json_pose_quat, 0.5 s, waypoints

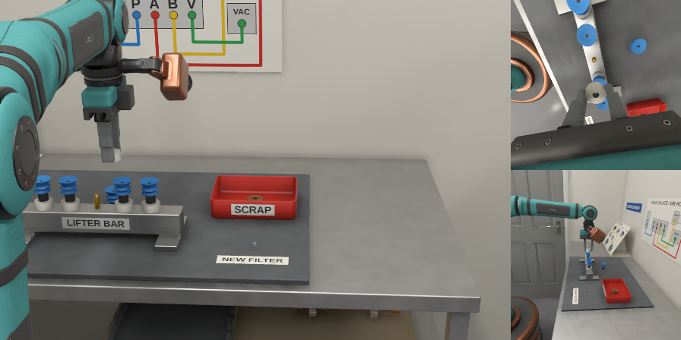R 634 246 173, 1 -1 -100, 94 35 0, 31. Camera -323 -476 616, 84 39 -38, 42 -91 -1
{"arm": {"position": [0.634, 0.246, 0.173], "rotation": [0.004, 0.568, 0.823, -0.001], "gripper": 0.031}}

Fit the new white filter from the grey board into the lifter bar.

{"arm": {"position": [0.625, 0.280, 0.111], "rotation": [0.001, 0.568, 0.823, 0.001], "gripper": 0.027}}
